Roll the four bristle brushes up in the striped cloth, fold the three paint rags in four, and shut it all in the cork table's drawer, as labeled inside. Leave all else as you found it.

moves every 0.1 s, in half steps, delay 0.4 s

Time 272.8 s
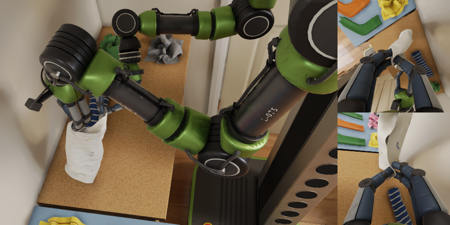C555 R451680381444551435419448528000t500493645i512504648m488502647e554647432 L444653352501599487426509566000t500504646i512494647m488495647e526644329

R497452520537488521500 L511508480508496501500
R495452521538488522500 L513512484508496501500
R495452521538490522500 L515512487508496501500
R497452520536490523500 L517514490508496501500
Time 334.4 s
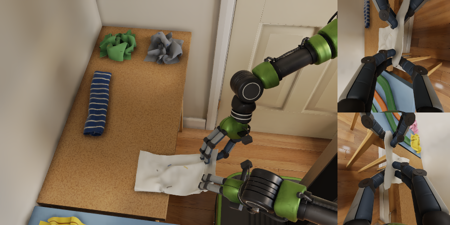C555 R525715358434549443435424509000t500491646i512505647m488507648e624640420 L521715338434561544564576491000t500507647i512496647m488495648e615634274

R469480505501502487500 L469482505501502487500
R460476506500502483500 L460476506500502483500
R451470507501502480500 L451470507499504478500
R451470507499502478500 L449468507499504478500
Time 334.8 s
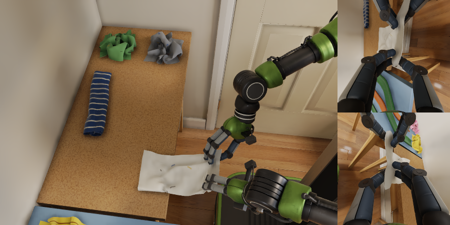C555 R526715358435550443434425509000t500491646i512505647m488507648e624640421 L523715338435561544565575491000t500507647i512496647m488495648e616634273

R450470509501502477500 L447470505501504477500
R451472507501504477500 L450472506501502477500
R453476506501504477500 L452476505501502477500
R453482506499502478500 L452480505499502478500
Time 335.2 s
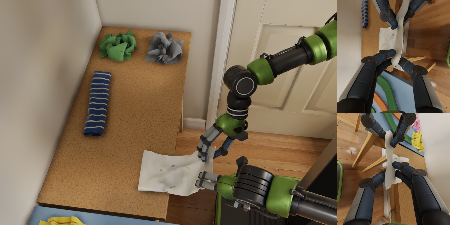C555 R521711359439555443429431510000t500491646i512505647m488507648e620642417 L518711339440567545571570491000t500507647i512496647m488495648e613637280

R451488507499502478500 L450486506499502478500
R450492509498500477500 L449492507499502478500i500517491
R448496510498502477500 L447498508498502477500
R448502510498500477500 L448504510498502477500
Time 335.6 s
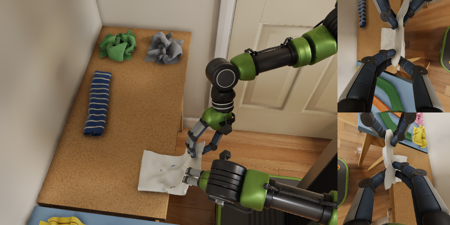C555 R513707360445563445421440511000t500491646i512505647m488507648e611644413 L510707340450573546579560490000t500507647i512496647m488495648e604642288

R450506509499500478500 L450506509499502478500
R453510509499500478500 L453510506499502478500
R457512508499502478500 L456512507499500478500
R457516508498502480500 L456516507499500478500
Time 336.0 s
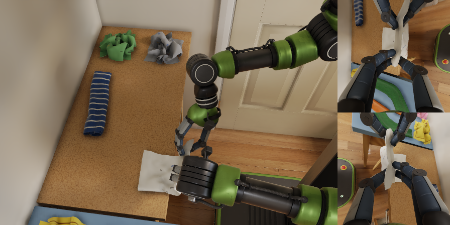C555 R505706361453569445414451512000t500491646i512505647m488507648e600646409 L502706341460579546586550489000t500507647i512496647m488495648e591645293

R455520510499500481500 L454520508499500481500
R455526510497500482500 L454526508499500481500
R455532510497500482500 L456532507497500482500
R458538510498500480500 L459536507496500481500
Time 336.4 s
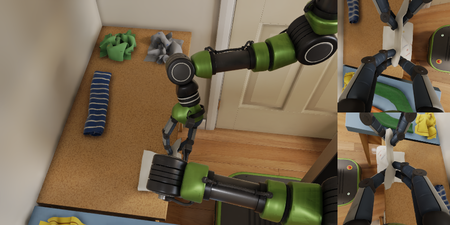C555 R496708363463574444408463513000t500492646i512505647m488507648e584647407 L493708342472584546592537488000t500507647i512496647m488495648e574647298

R463540509498500480500 L461540508496500481500
R466540507498500480500 L466542507497500478500
R473540507498500480500 L472542505497500478500
R477540506498500480500 L476540505497500478500
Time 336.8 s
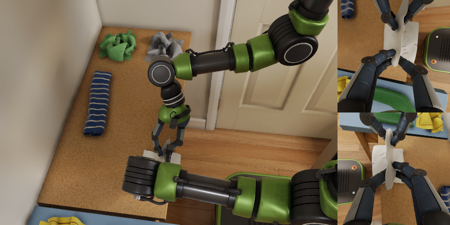C555 R489712364469576443405472514000t500492646i512505647m488507648e574646406 L486712343480587546595528488000t500507647i512496647m488495648e564646301

R483534504499500481500 L482534503497500482500
R488526504500500486500 L488526501498500487500
R495514503499500491500
hold
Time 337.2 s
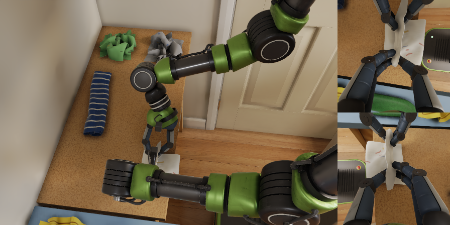C555 R483719365479578442402484514000t500492646i512505647m488507648e559642405 L480719345491589544598517487000t500507647i512496647m488495648e550643304

L502500499499500498500
hold
hold
hold
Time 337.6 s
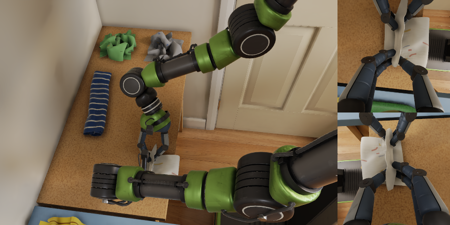C555 R481724365486579441401493514000t500492646i512505647m488507648e548637405 L478724345499590544599508487000t500507647i512496647m488495648e540640306

R498498501501500502500t500520489i500485492m500483491 L498498501500500503500t500479488i500514493m500517491
R497498500501500504500t500504495i500500497m500498496 L497498502501500504500t500496495i500499497m500502496
R497498500503500508500t500486499i500517499m500515498 L497498502501500509500t500515498i500485499m500484498
R496498501503500510500t500479500i500522500m500521499 L496498501503500510500t500522499i500478500m500479499
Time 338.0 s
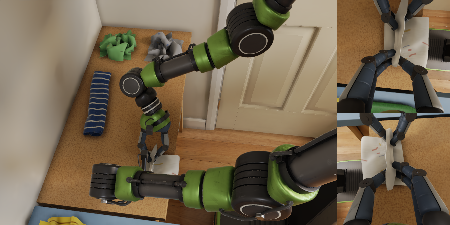C555 R481724365486579441401493514000t500492646i512505647m488507648e547636405 L478724345500590543599507487000t500507647i512496647m488495648e539639306

R494498502501500512500t500477501i500523500m500523500 L496498501501500512500t500523501i500476501m500477500
R491498501502500513500t500488501i500513501m500513501 L492498503502500513500t500512501i500486501m500487501
R488498501502500513500t500496500i500505500m500505500 L490498503500500514500m500495500
R487498502502500516500 L487498502502500516500i500499500
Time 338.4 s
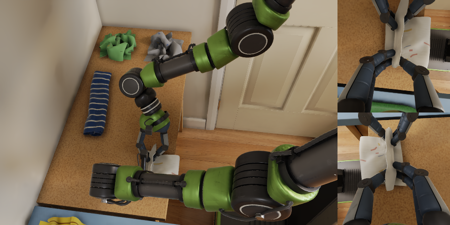C555 R480724365485579441401492514000t500491644i512508646m488508646e547637405 L477724345498590543599509487000t500509644i512493645m488493646e539640306

R484496502503500518500 L484498502503500518500
R482496503501500519500 L482498503503500518500
R478494503502500520500 L478496503504500519500
R476494505504500519500 L476494505504500519500
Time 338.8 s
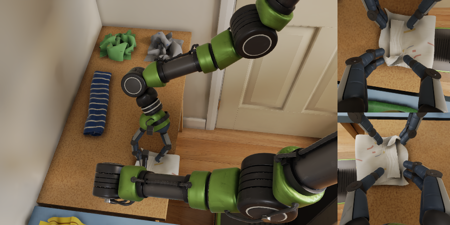C555 R479724366480579442402485514041t500470646i512529647m488529646e550638405 L476724346492589544598516487040t500530646i512472647m488472647e542641305

R473490504504500519500 L473490504502500520500
R473486504503500518500 L473486504501500519500
R477478506501500519500 L476478500501500519500
R480468509501500519500 L479468498503500518500
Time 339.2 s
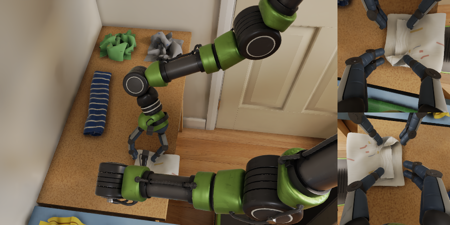C555 R475724366472577443404475514041t500471645i512528647m488528646e552639405 L472724346483587545596525487040t500530646i512472647m488472647e545642305

R485456510504500519500 L484456494504500519500
R491446511504500519500 L490446493504500519500
R499438508503500518500 L496438491503500518500
R504436509500500514500 L500436490500500514500
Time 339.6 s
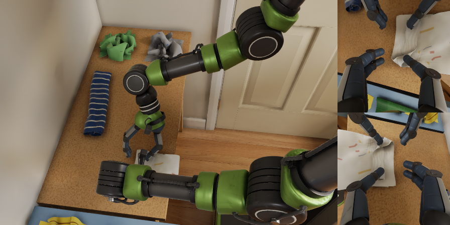C555 R471722367464575444407465513041t500471645i512528647m488528646e554640405 L468722347474585546593535488040t500530646i512472647m488472647e546642305

R506440508501500512500 L503442490501500512500
R507452507 L504450492501500509500
R506468505501500504500 L505468494
hold
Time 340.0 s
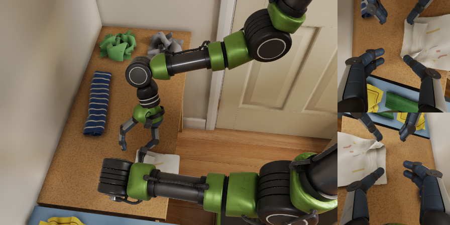C555 R468714369457572445411455512041t500471645i512528647m488528646e560642406 L465714346465581548589545488040t500530646i512472647m488472647e552644303

hold
hold
hold
hold
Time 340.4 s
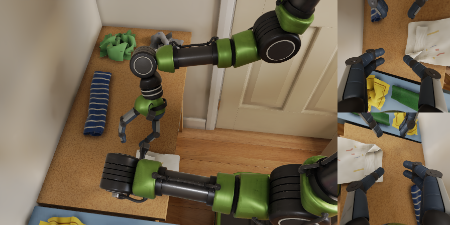C555 R469706370453570446414451512041t500471645i512528647m488528646e565644406 L465706344461578548586550488040t500530646i512472647m488472647e556645302

hold
R504498499 L504498499
hold
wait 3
B503494500
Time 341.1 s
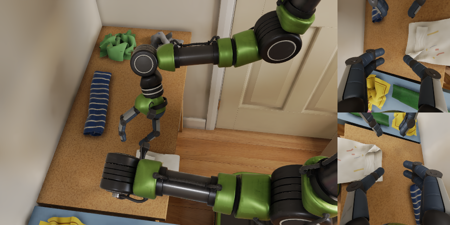C555 R469705370453569446414451512041t500471645i512528647m488528646e566644406 L465705344461578549586550489040t500530646i512472647m488472647e557645302

B508484500
B514472500
B519461500
R498500511 B524452500
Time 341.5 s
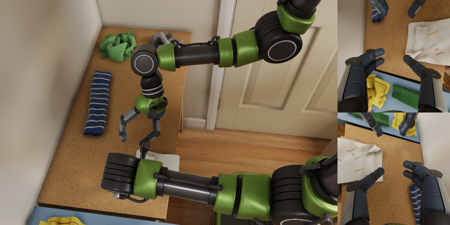C555 R469705370453569446414451512041t500471645i512528647m488528646e566644406 L466705344461578549586550489040t500530646i512472647m488472647e557645302

B527447500
B528444499
B528443499
B528445500
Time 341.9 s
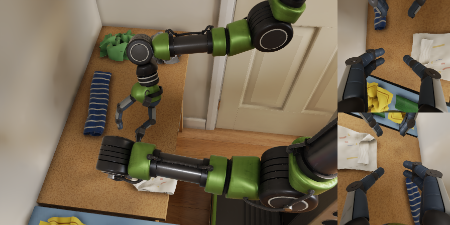C555 R465705383453570446414451512041t500471645i512528647m488528646e562644418 L461705358461578549586550489040t500530646i512472647m488472647e553645313

B526449500
B522455500
B518464500
B513474500
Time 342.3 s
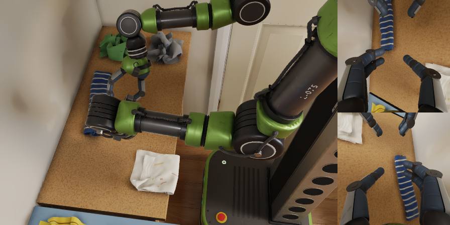C555 R456705410453569446414451512041t500471645i512528647m488528646e553644443 L452705384461578549586550488040t500530646i512472647m488472647e544645338

B507485500
hold
hold
hold
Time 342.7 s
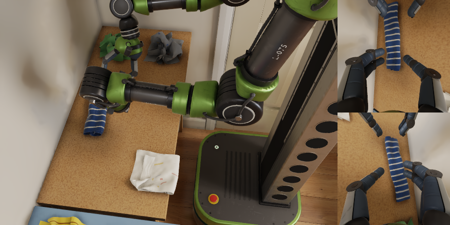C555 R449705431453569445414451512041t500471645i512528647m488528646e546644466 L445705405461579548586550488040t500530646i512472647m488472647e537645362

hold
hold
hold
hold
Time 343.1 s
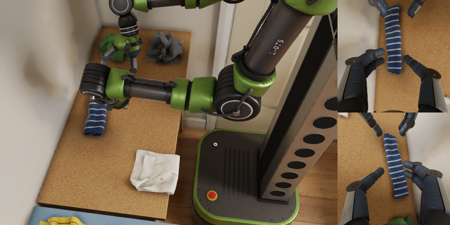C555 R449705431453569446414451512041t500471645i512528647m488528646e545644468 L445705405461578549586550489040t500530646i512472647m488472647e536645363

hold
hold
hold
hold
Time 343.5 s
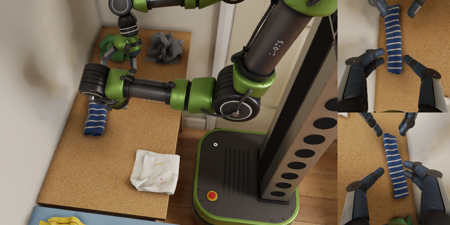C555 R448705432453569446414451512041t500471645i512528647m488528646e545644468 L445705406461578548586550488040t500530646i512472647m488472647e536645363

hold
R511500512503502498500 L510498500506496498500
R523500523508504497500 L520496498514494495500
R539500538514506495500 L534494496525488490500
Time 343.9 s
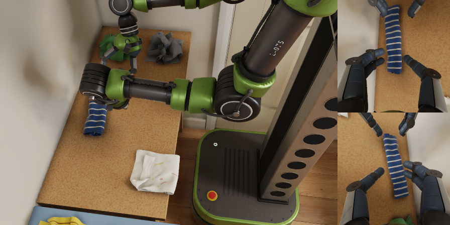C555 R449705431453569446414451512041t500471645i512528647m488528646e545644468 L445705405461578549586550488040t500530646i512472647m488472647e536645363

R551500552517508493500 L544490496532486487500
R558500562520510491500 L551488496538482485500
R560502568522512489500 L554490496540482484500
R560502568523512491500 L554490496540480484500
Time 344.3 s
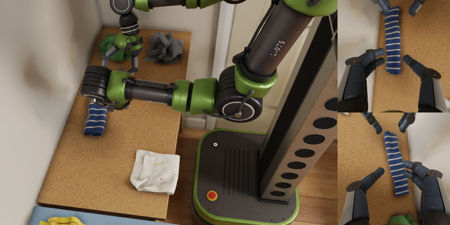C555 R451706434453572449413452512041t500471645i512528647m488528646e548645468 L447705405461576552587548494040t500530646i512472647m488472647e538646362

R560502568523512491500 L552490497540480484500
R561502565523512491500 L554488496540480484500
R561502565522512489500 L554488496542482483500
R562504566522512489500 L554490496542482483500
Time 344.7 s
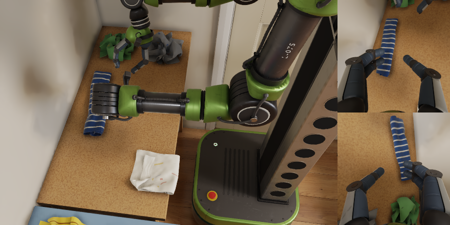C555 R459706444454579459412454512041t500471645i512528647m488528646e555646469 L454703405462568562591541510040t500530646i512472647m488472647e544646360

R562504566522512489500 L554490496542480483500
R562504566523512491500 L555492495540480484500
R560502563523510491500 L554490496540480484500
R551502555519508492500 L547492496534484486500
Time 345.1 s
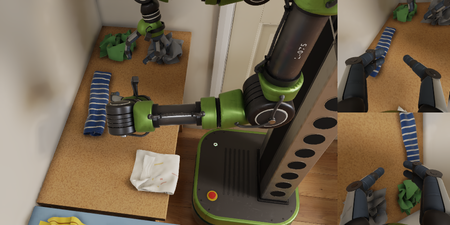C555 R469706455456585472410458512041t500471645i512528647m488528646e563647469 L463701405461557572592528528040t500530646i512472647m488472647e552647359

R541502544515508494500 L538494498527488490500
R527502528 L523496498517492493500
R513500515506504498500
hold
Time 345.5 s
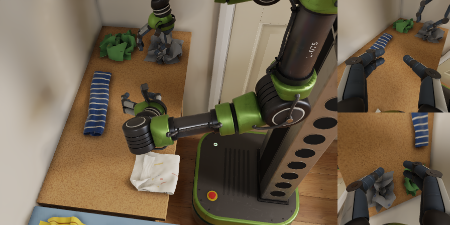C555 R479707466459590485409461513041t500471645i512528647m488528646e571647469 L471700404457544579590511543040t500530646i512472647m488472647e560647360

R503498500502500499500
hold
hold
R504506499
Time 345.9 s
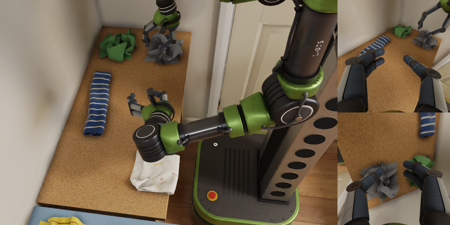C555 R483708471461592491408462513041t500471645i512528647m488528646e574647468 L475699404455538581588503548040t500530646i512472647m488472647e564646361

R508514501500500497500
R515524504501500494500
R520532503501502492500
R522538504503502490500
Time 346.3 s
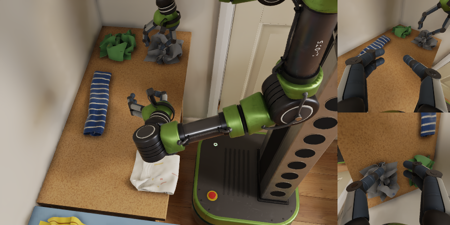C555 R483708470461592492408463513041t500471645i512528647m488528646e574647468 L475699404455538581588503548040t500530646i512472647m488472647e564646361

R521542505503502490500
R518544504503502490500
R513544505503500490500
R508546504502500489500
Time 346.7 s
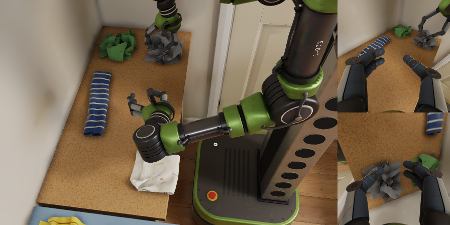C555 R485712471464593492407465513041t500471645i512528647m488528646e574647468 L475699404455538581588503548040t500530646i512472647m488472647e564646361

R502544503502500489500
R501538502500500490500
R501530502
R500518500499500496500
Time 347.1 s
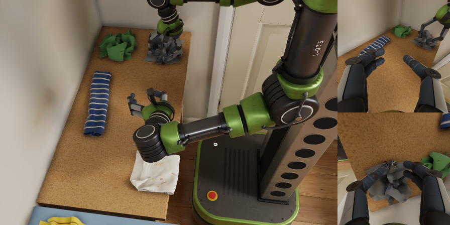C555 R488719472469595494405470513041t500471645i512528647m488528646e573647468 L475699404455538581588503548040t500530646i512472647m488472647e564646361

L503498500
hold
hold
hold
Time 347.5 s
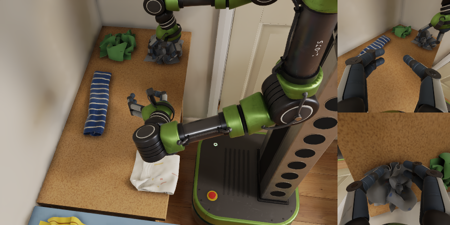C555 R488725472474596494404475513041t500471645i512528647m488528646e569647469 L475699404455538581588503548040t500530646i512472647m488472647e564646361

hold
Rt500505500i500495500m500496500
hold
Rt500505500i500495500m500496500
Rt500505500i500495500m500496500
Rt500505500i500495500m500496500
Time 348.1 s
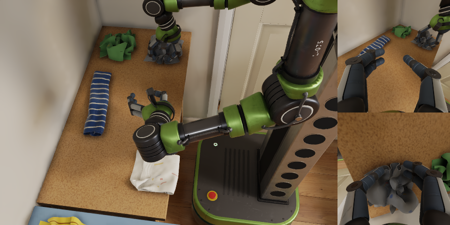C555 R488726472475597494404476513041t500471645i512528647m488528646e568647469 L475699404455538581588503548040t500530646i512472647m488472647e564646361

Rt500505500i500495500m500496500
Rt500505500i500495500m500496500
Rt500505500i500495500m500496500
Rt500505500i500495500m500496500
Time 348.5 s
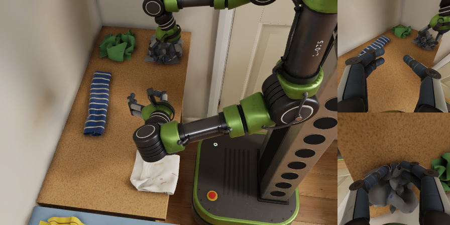C555 R488726472475597494404476513027t500478645i512521647m488523646e568647469 L475699404455538581588503548040t500530646i512472647m488472647e564646361

Rt500505500i500495500m500496500
Rt500505500i500495500m500496500
Rt500505500i500495500m500496500
Rt500505500i500495500m500496500
